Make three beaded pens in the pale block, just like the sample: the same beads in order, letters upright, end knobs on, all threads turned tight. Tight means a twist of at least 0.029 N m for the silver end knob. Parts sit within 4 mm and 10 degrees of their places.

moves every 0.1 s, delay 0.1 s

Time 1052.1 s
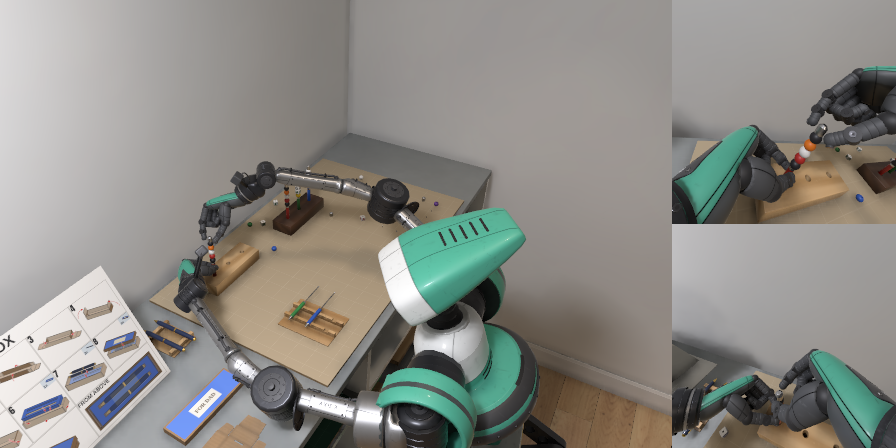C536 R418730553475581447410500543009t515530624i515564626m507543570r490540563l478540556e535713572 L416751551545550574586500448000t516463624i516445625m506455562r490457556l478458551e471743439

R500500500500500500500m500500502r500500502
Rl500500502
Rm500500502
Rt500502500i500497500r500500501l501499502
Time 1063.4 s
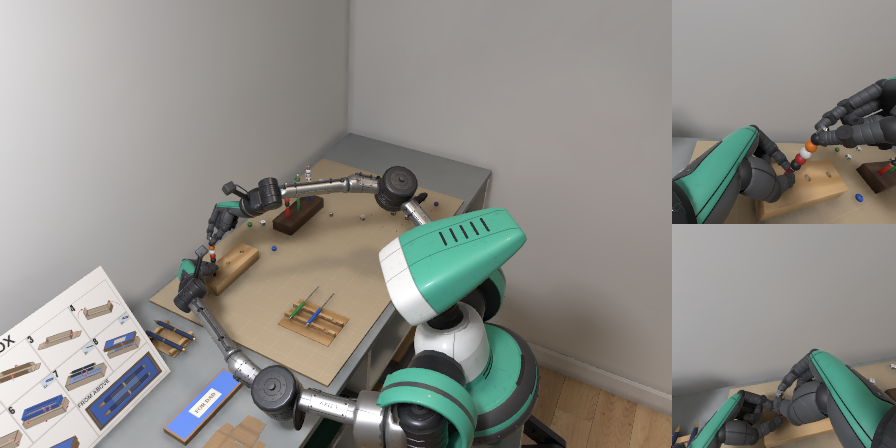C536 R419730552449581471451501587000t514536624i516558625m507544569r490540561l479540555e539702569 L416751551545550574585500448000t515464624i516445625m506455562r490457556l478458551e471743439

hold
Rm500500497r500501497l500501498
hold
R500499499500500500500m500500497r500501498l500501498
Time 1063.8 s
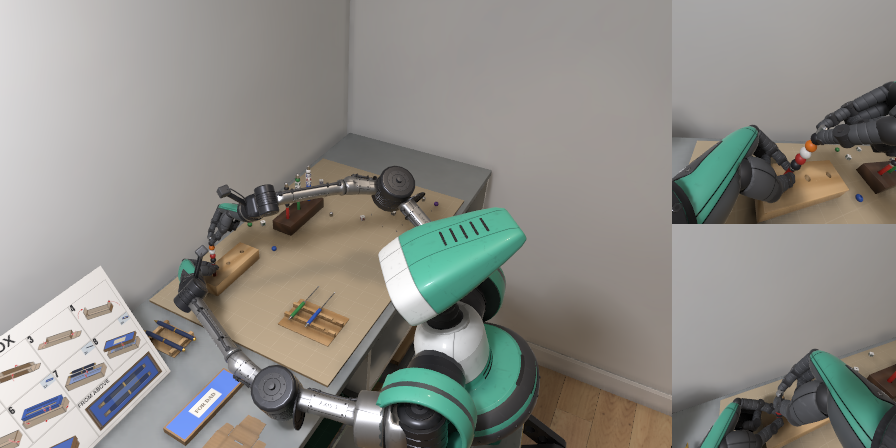C536 R419730553446581478462500593000t514536624i516558625m507544566r490541558l478540553e537699565 L416751551545550574585500448000t516464624i516446625m506455562r490457556l478458551e471743439

hold
R501499499500505500500
R502499498500519500500m500501498r500501499l500501499e491490481
R501499496500530500500
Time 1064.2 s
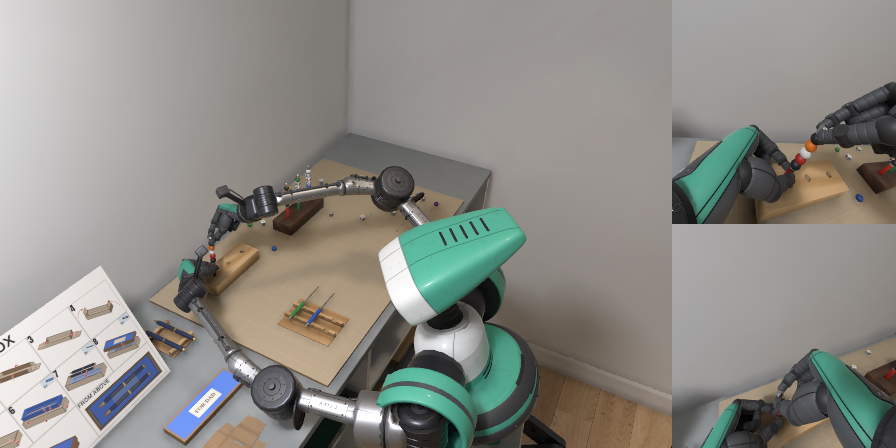C536 R419730553444581481469501595000t514536624i516558625m507544564r490542557l478541551e536699565 L416751551545550574585500448000t516464624i516446625m506455562r490457556l478458551e471743439

R500499495500534500500
R500500496500530500500
R501499498500517500500
hold
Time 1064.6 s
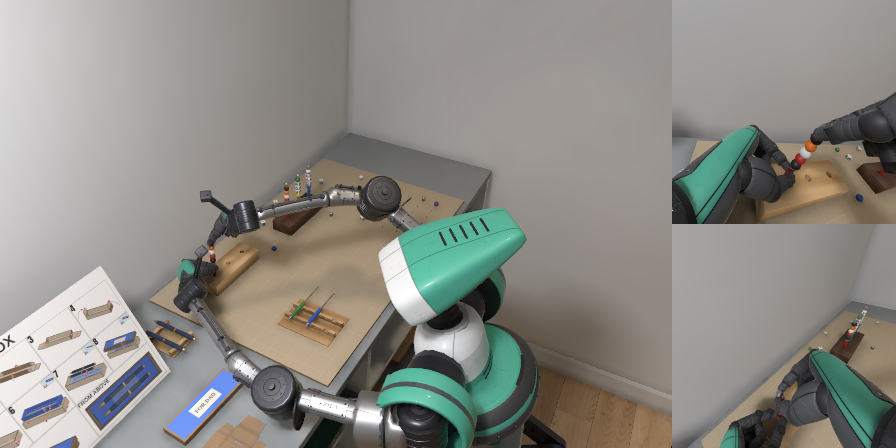C536 R419730552442581506512501599000t514536624i516558625m507545562r490542556l478542551e526697550 L416752550545550574585500448000t516464624i516446625m506455562r490457556l478458551e471743440

hold
Rt503508498i501493498r500501500
Rt503505499i500496499m500500501r500501501l501499501
Rm499500503r500500502l501499502
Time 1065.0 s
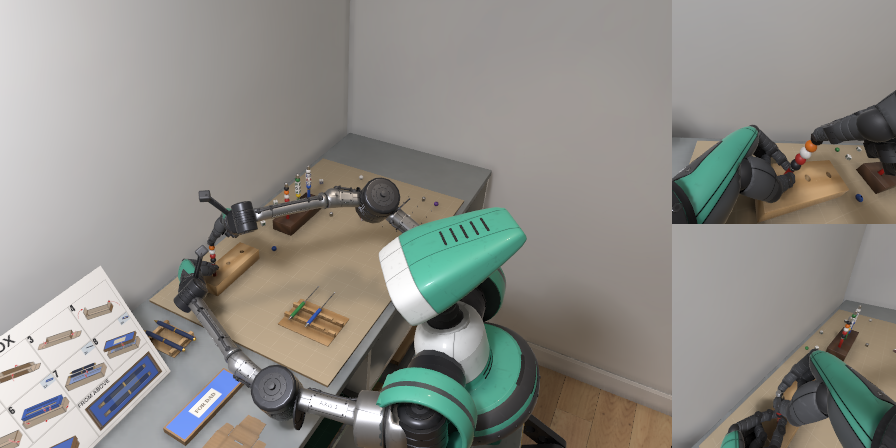C536 R419730552442581507513501599001t514536624i516558625m507545562r490543556l478542551e525697549 L416751551545550574585500448000t516464624i516446625m506455562r490457556l478458551e471743439

Rm499499504r500499503l501499503
Rr500499503
hold
hold
R500498500500497500500t501503499i500497499m500500501
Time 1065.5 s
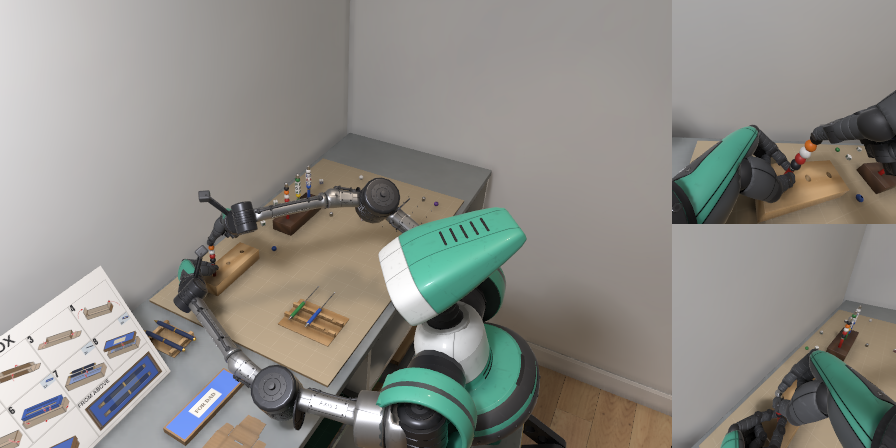C536 R419730552442581507513501599000t515536625i516559625m506544566r490542559l479541554e525697549 L416751551545550574585500448000t516464624i516445625m506455562r490457556l478458551e471743439

R500499501500492500500t500501500i500499500m500501500
R501499503500479500500t500499500i500501500m500500499r500500499e519495525
R501500504500466500500t500499500i500502500m500500499
R500500505500458500500t500498500i500503500
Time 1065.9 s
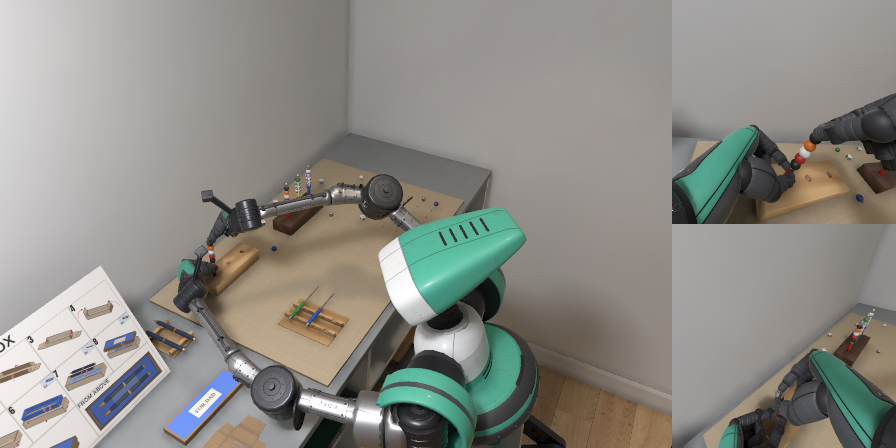C536 R419730552442581498498500600002t515535625i516559626m506544566r490542560l479541554e529696554 L416751550545550574585500448000t516464624i516445625m506455562r490457556l478458551e471743439

R498501505500454500500t500498500i499503500e525519541
R497500504499455500500t500495500i499504500m500500502r500500502l500499501
R497500503499458501500m500501504r500499504l500498503
R497500503500462501500t500497500m500500504r500499505
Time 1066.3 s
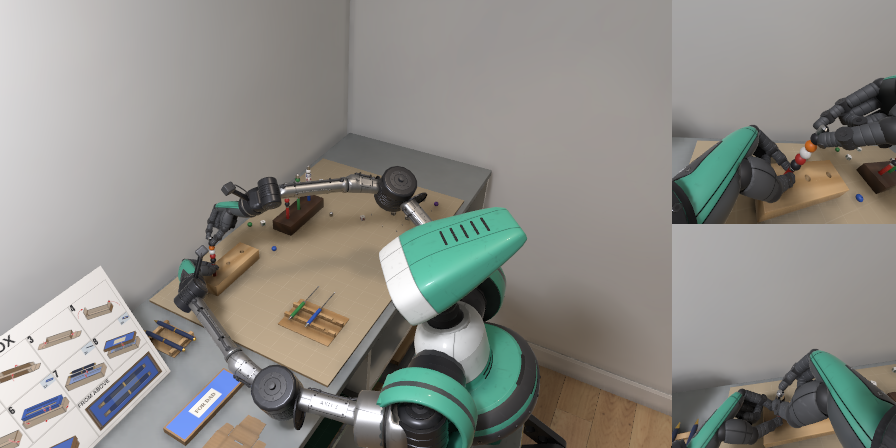C536 R419730552455581463438501578006t515532625i515562626m506544566r490542559l479541554e539703570 L416751551545550574585500448000t516464624i516446625m506455562r490457556l478458551e471743439

R497499503500468501500m500501504r500499505l501499503
R499500501499480501500m500500502r500499503
R500500500499492501500m500500502l500500502
Rm500500502
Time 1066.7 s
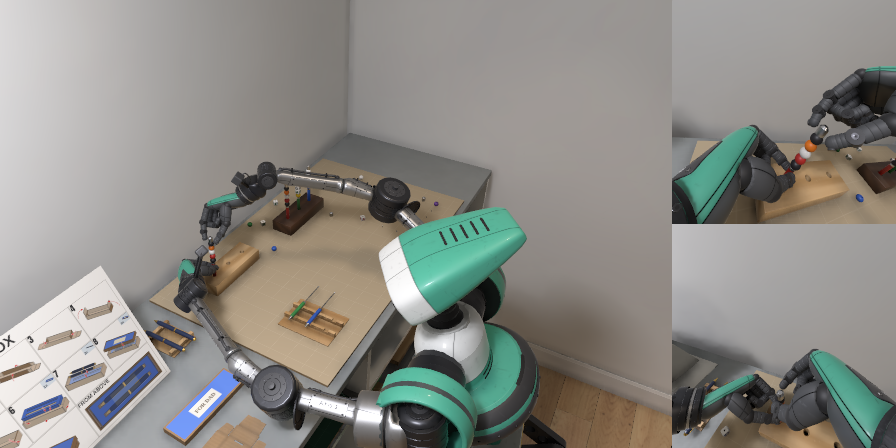C536 R418730553475581447410501543010t515529625i515565626m506544571r490540565l479539557e535713573 L416751551545550574586500448000t516464624i516446625m506455562r490457556l478458551e471743439

Rm500500502
Rm500500502r500500501l500500501
hold
R500500500
Rm500500501
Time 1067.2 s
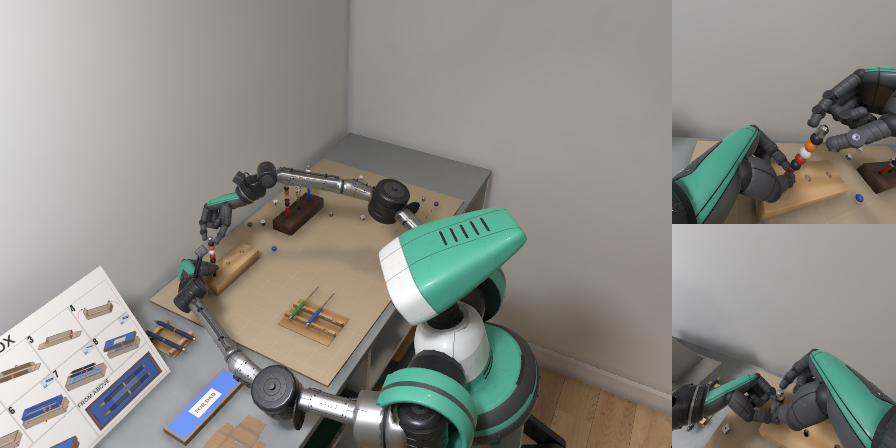C536 R418730553476581446409500542010t515529625i515565626m506544573r490540566l478539559e535714573 L416751550545550574585500448000t516464624i516446625m506455562r490457556l478458551e471743439

R500500500
hold
R500500500
hold
Rt500506500i501495500
R500499500t500507500i501494500
R500498500501501500500i501494500
Rt500506500i500494500
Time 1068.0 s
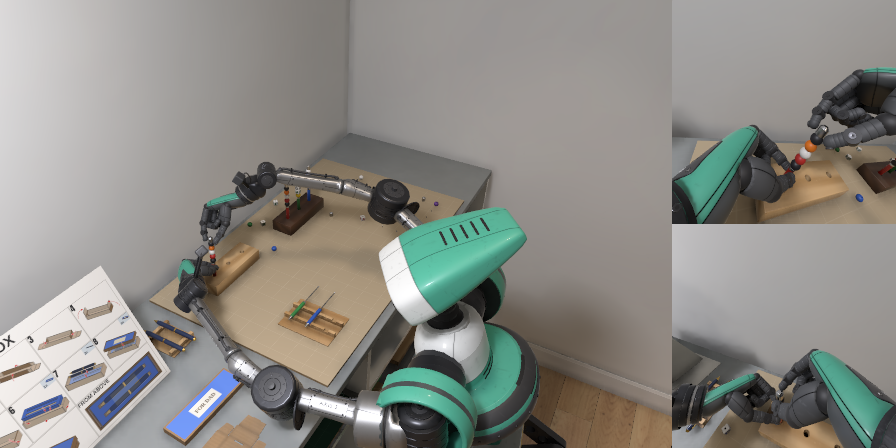C536 R418730553475581446409500542005t515533625i516561626m506544574r490540566l478539559e535714573 L416751550545550574585500448000t516464624i516446625m506455562r490457556l478458551e471743439

R501499500500501500500t500501499i500494500
R501500500500501500500t501505498i501496498r500500499
R501500500500506500500t501509497i501492497m500500497r500500497l501501498
R502499499500516500500t501512496i501493496e509484501
